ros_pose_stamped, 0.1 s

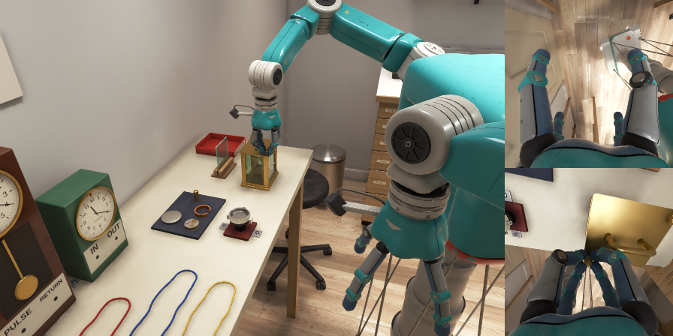R 454 -228 137, 0 0 -100, -82 -57 -1, 11, tips 0 -13 123, 12 0 122, 0 12 123, -12 0 123. L 300 341 234, 0 0 -100, 40 -91 0, 126, tips 0 73 123, 73 0 123, 0 -73 123, -73 0 123. Base. Camera 473 663 604, 2 -86 -51, -100 -1 -3
right_pose: {position: {x: 0.4542, y: -0.2284, z: 0.1365}, orientation: {x: -0.887, y: 0.461, z: -0.001, w: 0.002}}
right_gripper: {position: 0.0110}
right_thumb: {thumb_x: 0.0000, thumb_y: -0.0127, thumb_z: 0.1229}
right_index: {index_x: 0.0118, index_y: 0.0000, index_z: 0.1224}
right_middle: {middle_x: 0.0000, middle_y: 0.0117, middle_z: 0.1227}
right_ring: {ring_x: -0.0125, ring_y: 0.0000, ring_z: 0.1234}
left_pose: {position: {x: 0.2995, y: 0.3406, z: 0.2343}, orientation: {x: 0.978, y: 0.207, z: -0.001, w: 0.000}}
left_gripper: {position: 0.1261}
left_thumb: {thumb_x: 0.0000, thumb_y: 0.0727, thumb_z: 0.1231}
left_index: {index_x: 0.0728, index_y: 0.0000, index_z: 0.1231}
left_middle: {middle_x: 0.0000, middle_y: -0.0728, middle_z: 0.1231}
left_ring: {ring_x: -0.0728, ring_y: 0.0000, ring_z: 0.1231}
base: {forward: 0.0000, left: 0.0000, turn_left: 0.000}

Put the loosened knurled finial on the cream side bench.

right_pose: {position: {x: 0.4537, y: -0.2286, z: 0.1361}, orientation: {x: -0.972, y: 0.233, z: -0.004, w: 0.002}}
right_gripper: {position: 0.0000}
right_thumb: {thumb_x: 0.0000, thumb_y: -0.0047, thumb_z: 0.1179}
right_index: {index_x: 0.0008, index_y: 0.0000, index_z: 0.1164}
right_middle: {middle_x: -0.0010, middle_y: -0.0003, middle_z: 0.1157}
right_ring: {ring_x: 0.0015, ring_y: 0.0000, ring_z: 0.1154}
left_pose: {position: {x: 0.2991, y: 0.3407, z: 0.2342}, orientation: {x: 0.978, y: 0.206, z: -0.002, w: 0.000}}
